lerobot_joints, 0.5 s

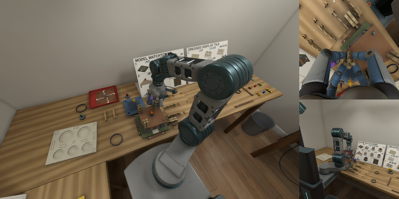R joints 68 -75 -5 126 0 60 -76, 397 -123 138, 0 0 -100, 13 99 0, 34, tips 0 -27 158, 27 0 157, 0 27 158, -27 0 157. Torso joints 537. Base. Camera 9 127 706, 57 -30 -76, -46 -89 0
{"j1.pos": 68.3, "j2.pos": -74.7, "j3.pos": -5.3, "j4.pos": 125.7, "j5.pos": -0.1, "j6.pos": 59.6, "j7.pos": -76.0, "grip.pos": 21, "thumb_x.pos": 0.0, "thumb_y.pos": -26.7, "thumb_z.pos": 157.5, "index_x.pos": 26.6, "index_y.pos": 0.0, "index_z.pos": 157.2, "middle_x.pos": 0.0, "middle_y.pos": 26.7, "middle_z.pos": 157.7, "ring_x.pos": -26.9, "ring_y.pos": 0.0, "ring_z.pos": 157.0, "t1.pos": 537.5, "forward.pos": 0.0, "left.pos": 0.0, "turn_left.pos": 0.0}

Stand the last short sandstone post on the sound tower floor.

{"j1.pos": 67.9, "j2.pos": -74.3, "j3.pos": -7.1, "j4.pos": 123.6, "j5.pos": -0.1, "j6.pos": 63.3, "j7.pos": -76.1, "grip.pos": 19, "thumb_x.pos": 0.0, "thumb_y.pos": -22.8, "thumb_z.pos": 157.5, "index_x.pos": 23.6, "index_y.pos": 0.0, "index_z.pos": 158.2, "middle_x.pos": 0.0, "middle_y.pos": 21.8, "middle_z.pos": 157.7, "ring_x.pos": -23.6, "ring_y.pos": 0.0, "ring_z.pos": 158.0, "t1.pos": 537.6, "forward.pos": 0.2, "left.pos": 0.0, "turn_left.pos": 0.0}
